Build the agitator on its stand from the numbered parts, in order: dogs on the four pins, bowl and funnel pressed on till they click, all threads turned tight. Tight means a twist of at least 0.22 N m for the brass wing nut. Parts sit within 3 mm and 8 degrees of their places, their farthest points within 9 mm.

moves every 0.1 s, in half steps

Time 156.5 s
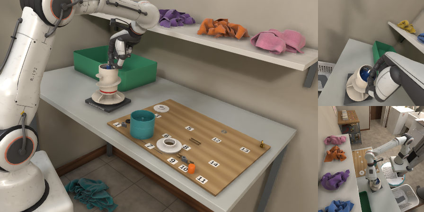C526 R463595532481598492453498588000t524552655i526580657m509564590r486561581l469559573e439520424

Rt501503498i501498499
Rt500501500i500499500
R501496498t500499500i500501500
R501484498t500498500i500502500
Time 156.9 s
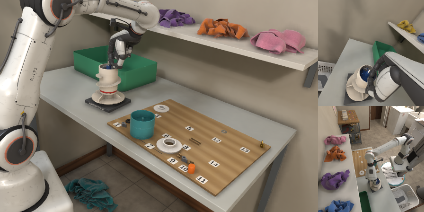C526 R463595532481598492453498588000t524552655i526580657m509564590r486561581l469559573e439520424

R503472499i500502500
R510460502t500499500m500499506r500497504l501498505
R516460504t500501500i499501500m500498510r500496505l500499505
R513472505t500501500m500498510r500498509l500499503
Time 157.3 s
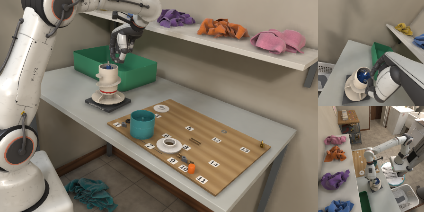C526 R465588533481598492453498588000t524550655i526582657m509562596r486558584l469558577e440520425

R507486503m500500507l501497505
R503492499r500500506l501497505
Rm499500503l501498504
Rm499500503r500500503l500500503
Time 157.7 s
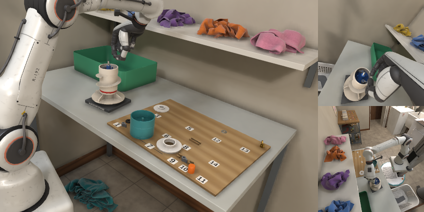C526 R466586534481598492453498588000t524551655i525583657m509562603r486557592l470555582e441521426

hold
hold
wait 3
R507494486t500496500i500503500
R519494471t500495500i500505500
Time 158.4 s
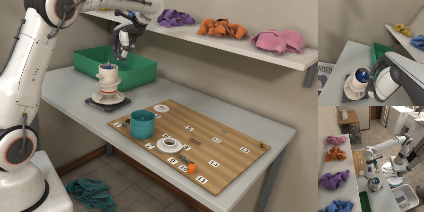C526 R466586533481598492453498588001t524550655i525584657m509561605r486557594l469555584e441521425

R533502451500506500500
R543512435500514500500
R549520426501524498500t500499500
R549522426501532498500
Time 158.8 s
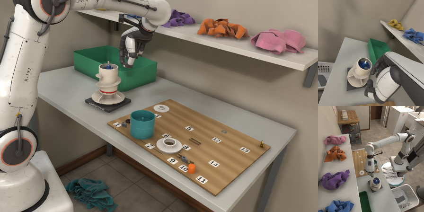C526 R476590519480598495466498594008t524546655i525588657m509562605r486557594l469555584e439517416

R546524428500536500500
R546524428500536500500
R546524430501536498500
R545524431499536497500
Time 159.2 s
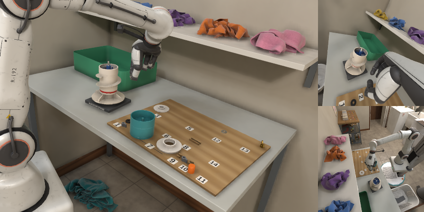C526 R485595506479598501490497599008t524546655i525588657m509562605r486557594l469555584e432513404

R542526433499536497500
R543526431499536497500
R545526431499536497500
R544526433499536497500
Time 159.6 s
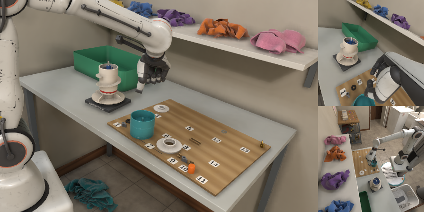C526 R497601489481598508522497598008t524546655i525588657m509562605r486557594l469555584e425511396

R544526433499536497500
R542526433499536497500
R544528433500538496500
R544526433498536495500
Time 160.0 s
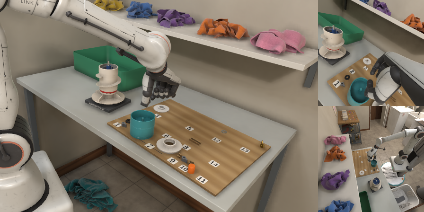C526 R506608475485598513548496587008t524546655i525588657m509562605r486557594l469555584e419511392

R544526433497536497500
R543526435499536497500
R544528433499538497500
R544526433497536497500
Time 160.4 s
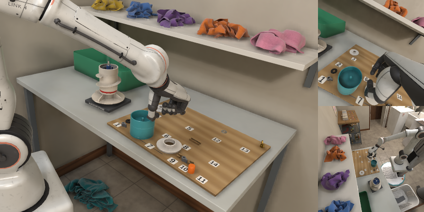C526 R516614461490598517571495570008t524546655i525588657m509562605r486557594l469555584e415511390

R543526435497536497500
R543528437499536497500
R543530435497536497500
R543532435496536499500
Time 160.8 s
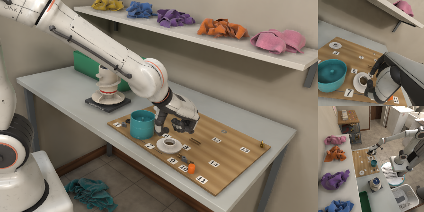C526 R526620446495598518587495549008t524546655i525588657m509562605r486557594l469555584e415511390

R546534434496532499500
R548538435497524497500
R539534446497514497500
R527530461
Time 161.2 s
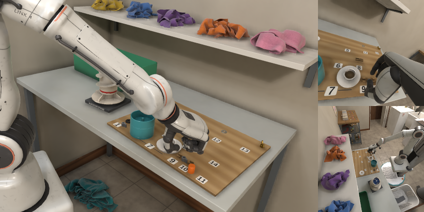C526 R535628434498598518594495534008t524546655i525588657m509562605r486557594l469555584e420511392

R516522480
R507516492
R500506500
hold
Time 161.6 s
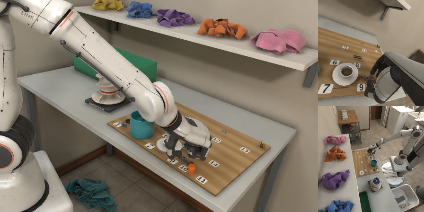C526 R536631432499598518594495535008t524546655i525588657m509562605r486557594l469555584e424511392

hold
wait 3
R499500502
hold
R499500502
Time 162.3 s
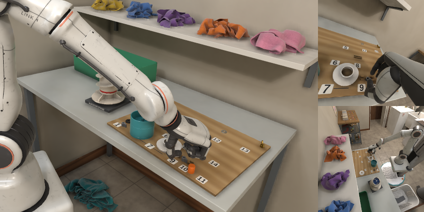C526 R536631432499598517594495535008t524546655i525588657m509562605r486557594l469555584e424511392

hold
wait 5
R500502504502502501500
R504508508502504501500
R502514505502504501500
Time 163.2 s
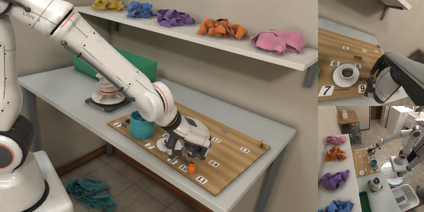C526 R537632433499598518594495533008t524546655i525588657m509562605r486557594l469555584e425511392

R501516503
R500514500500502500500
R500508500
R498502499
